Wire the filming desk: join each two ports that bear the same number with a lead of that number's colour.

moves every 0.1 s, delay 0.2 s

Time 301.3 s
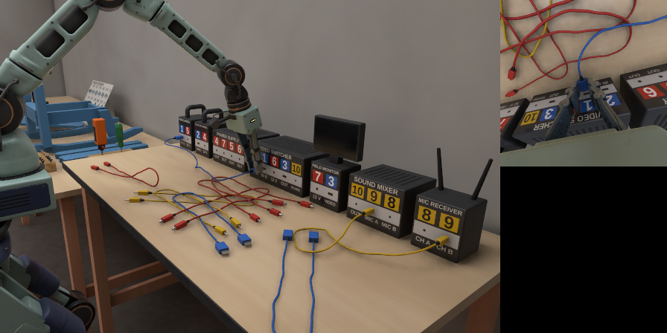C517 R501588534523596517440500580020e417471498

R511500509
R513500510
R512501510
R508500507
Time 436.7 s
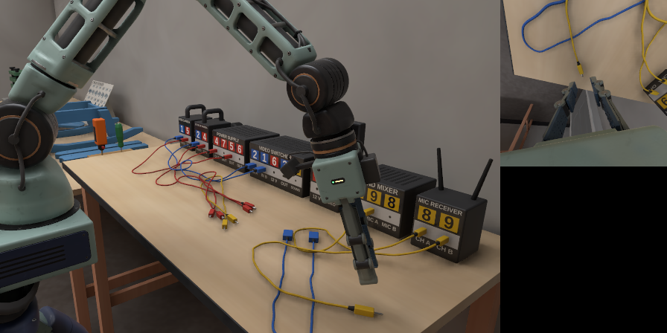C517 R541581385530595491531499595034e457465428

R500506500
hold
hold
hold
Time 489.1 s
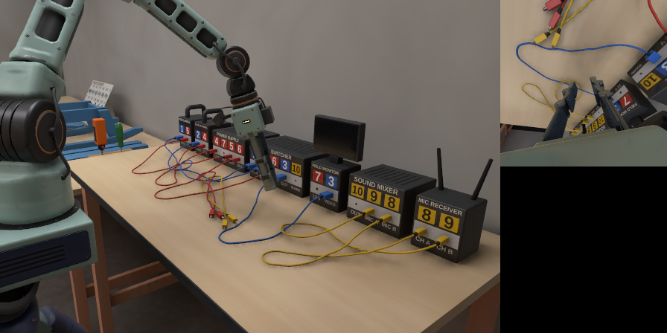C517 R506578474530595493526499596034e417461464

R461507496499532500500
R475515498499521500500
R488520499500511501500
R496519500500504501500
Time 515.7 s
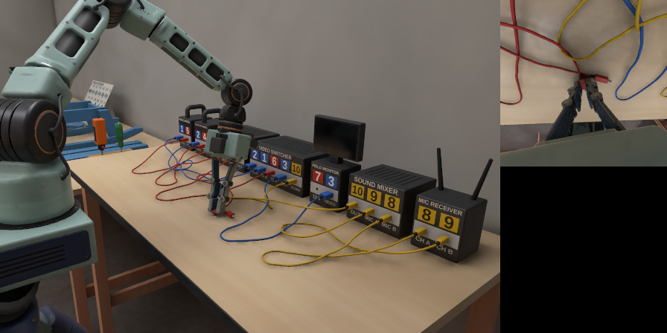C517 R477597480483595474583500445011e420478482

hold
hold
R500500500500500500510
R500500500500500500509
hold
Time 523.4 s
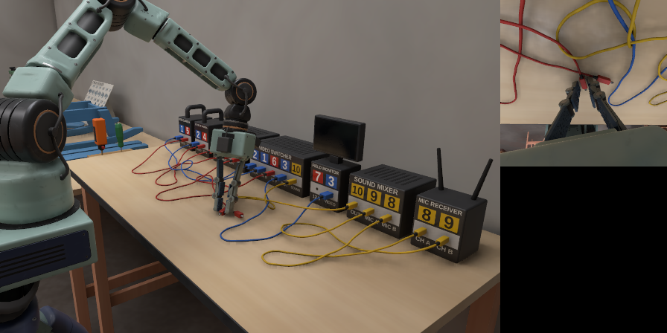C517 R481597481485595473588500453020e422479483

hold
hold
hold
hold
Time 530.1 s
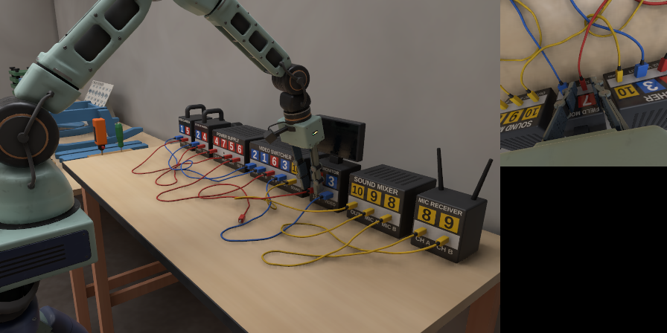C517 R536586492524596517440500580034e456469446

R479485488500522500500
R479493489500534500500
R478499492500540500500
R477500491500543500500
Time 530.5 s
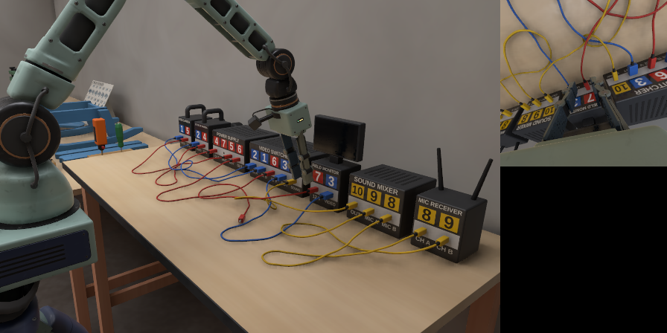C517 R528578487527595513455500589034e445461445

R478500490499544500500
R477500490499544500500
R477500491500544500500
R477500491500544500500e482511525
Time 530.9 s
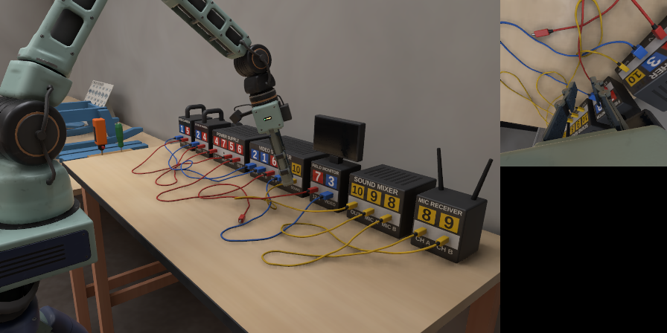C517 R519578483530595498508500600034e432460455

R477500491499544500500
R476500491499543500500
R476500490500544500500
R477500491500544500500
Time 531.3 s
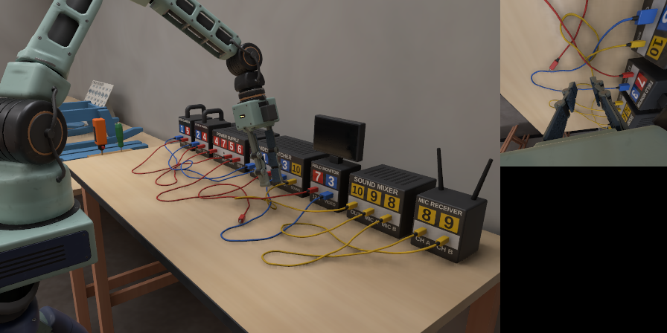C517 R508577478520595478574500567034e424464466

R477501491500542500500
R479502492500538500500
R484508494500529501500
R491516497499518501500
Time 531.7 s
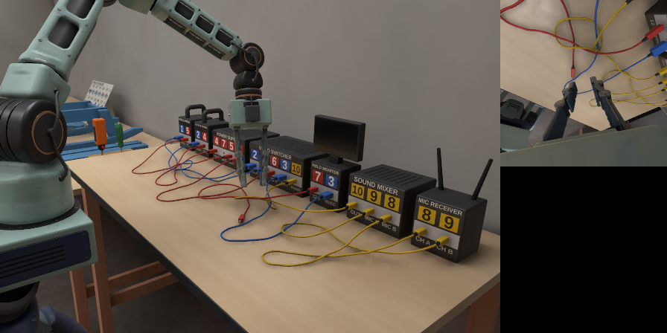C517 R498577474503595470600499508034e422468471

R496520498499509500500
R498518499500503500500
R500511499
R501505500
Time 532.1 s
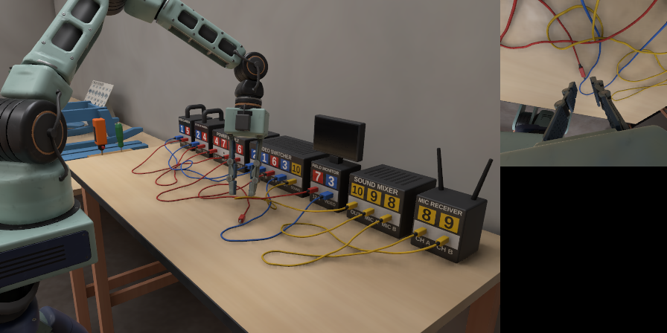C517 R493583472493595470597500477034e424472475

R500502501
hold
hold
hold
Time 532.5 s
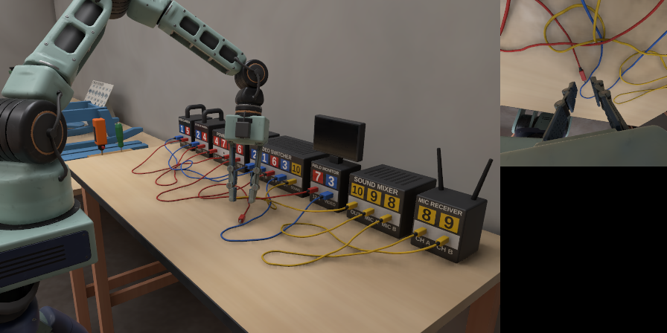C517 R493586472493595470597500476034e425473476

hold
R500509499500498500500
R499517498499496500500
R500521498
R500521499
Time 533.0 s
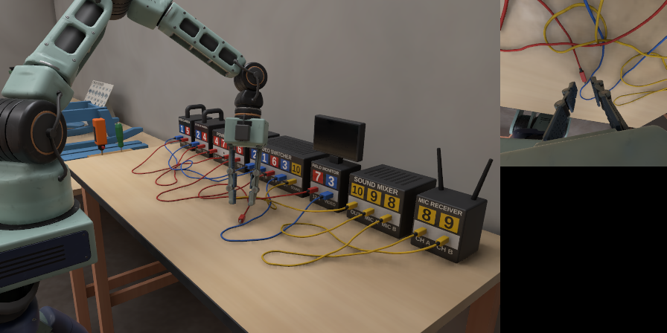C517 R493589471493595470598500479034e425474477

R500516500500499500500
R500508500500499500466
R500503500
hold
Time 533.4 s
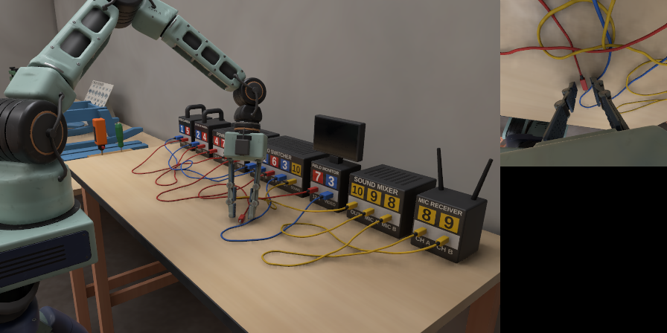C517 R492597471494595468598500481034e427478480

hold
hold
hold
hold
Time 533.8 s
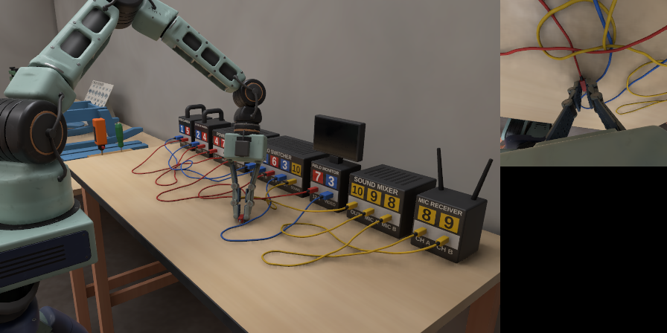C517 R493597471494595469598500481011e427478480

hold
R492498505
R483495511
R473492519
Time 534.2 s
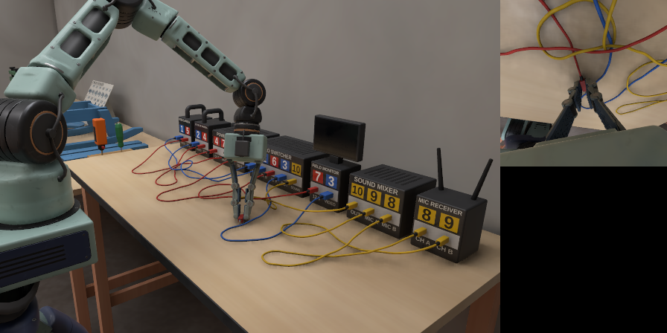C517 R492597471494595469598500481011e427478480

R467490524
R463489527500499501500
R463488530500495501500
R467488539500485500500
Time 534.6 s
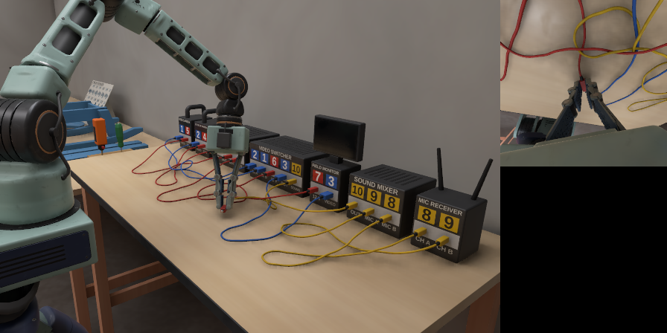C517 R480593480494595469598499481011e418475480

R472489549501474500500
R482490554502465501500
R493492553502459501500
R497493554502455501500
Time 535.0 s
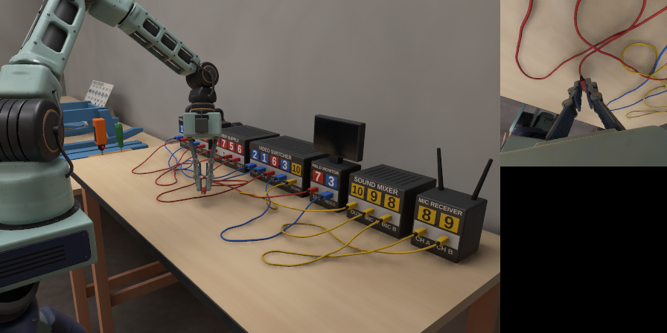C517 R466588499503595469599500510011e406472479

R497494554502455501500
R497493553503455502500
R498493553503455502500
R498492554502455502500
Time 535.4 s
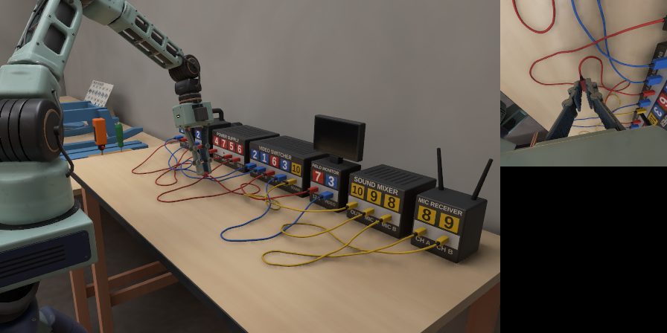C517 R465585523519596479571501571011e403472479

R497493554501456502500
R497493554501455502500
R497494553501455502500
R497494552501456502500
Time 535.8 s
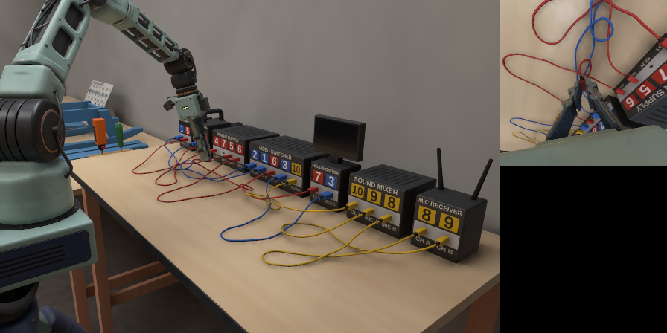C517 R463582546524597496511501599011e407474480

R498496549500459502500
R503505540500470502500
R509516530500481501500
R510520518501490500500
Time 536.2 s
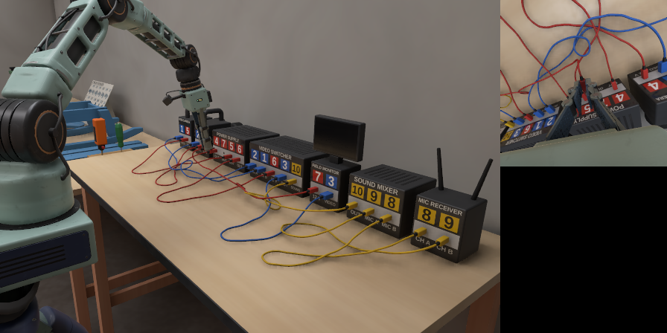C517 R462580569519598510450501587011e416480484

R509517510
R506509505501500500500
R504503502
R502500501
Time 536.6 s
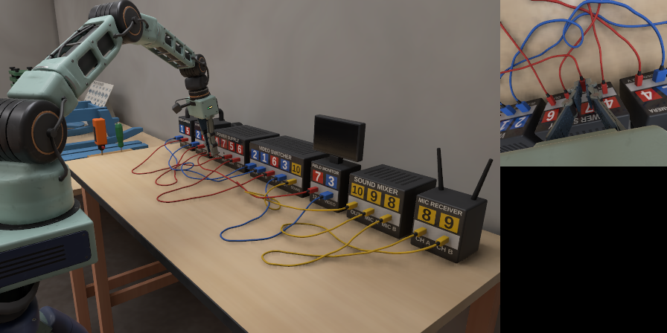C517 R466587576517598513439500579011e423490490

hold
hold
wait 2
R503500501499500501500
R505500503
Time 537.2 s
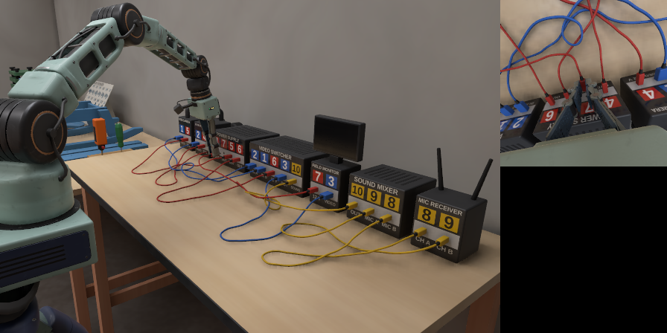C517 R467588577517598513440500580011e423491490

R506501504499500501500
R506501505
R509500507
R511501508
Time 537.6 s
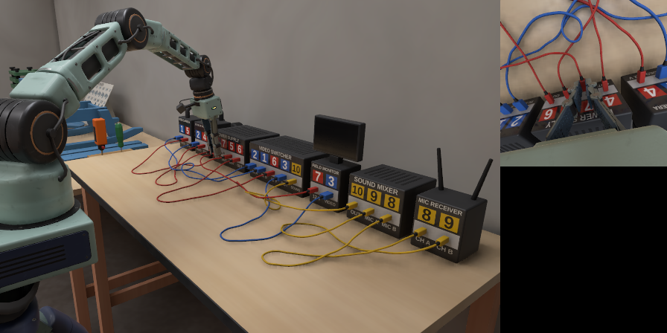C517 R469588578516598512440500580011e425494491

R512500509
R513500510
R511500508
hold
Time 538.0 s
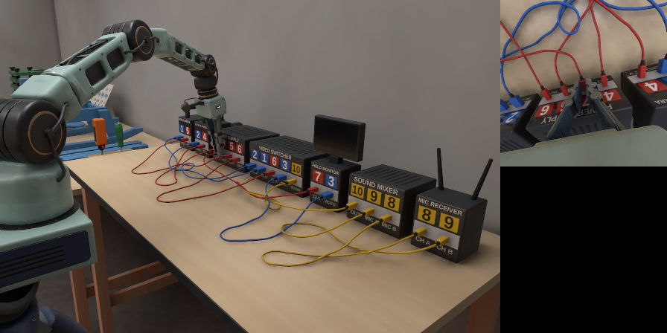C517 R472588580514598510440501580011e428501494

R505501503
R499501499
R498500498
hold
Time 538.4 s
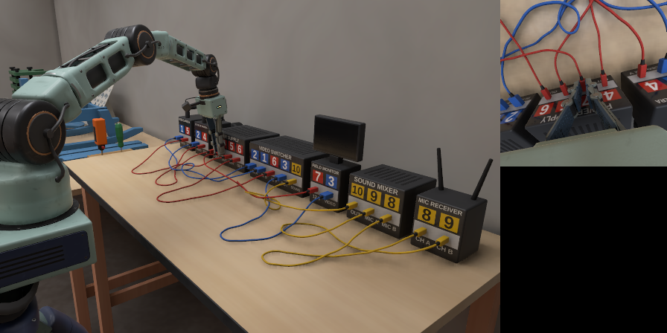C517 R472588580514598510440500580011e429502494

hold
hold
hold
R499500499500501500523
hold
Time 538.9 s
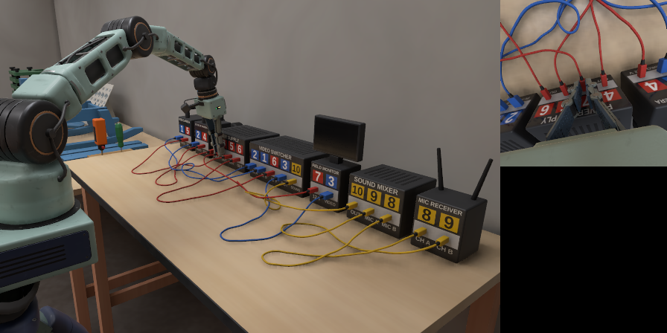C517 R472588580516598512440500580011e427498493

hold
hold
hold
hold
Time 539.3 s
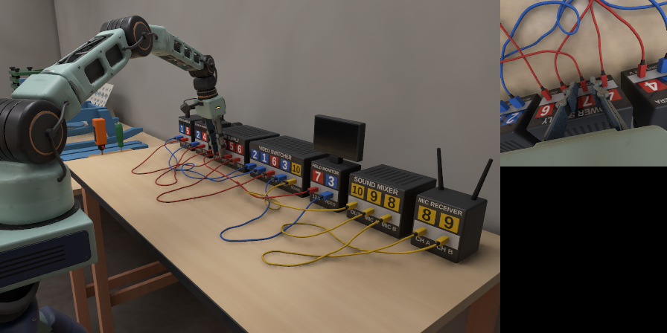C517 R471588580516598512440500580030e427498493

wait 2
R495493496
R488484491
R477474483
R469471476
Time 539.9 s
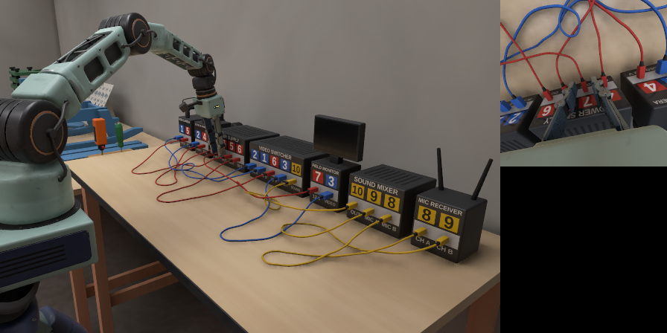C517 R470586578516598512440500580034e426496492

R462473471
R460478469
R459480469
R460480470
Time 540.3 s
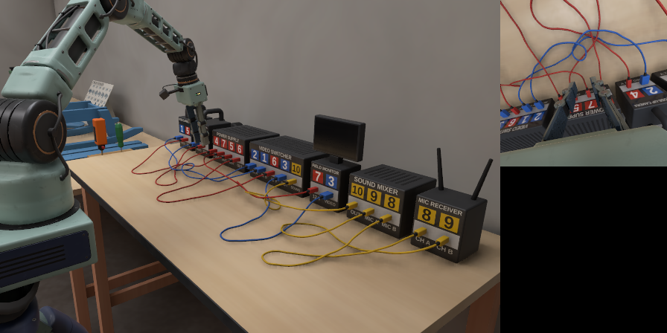C517 R455574567516598513440500580034e417478483

R460481470
R464483472
R473487479
R483491487
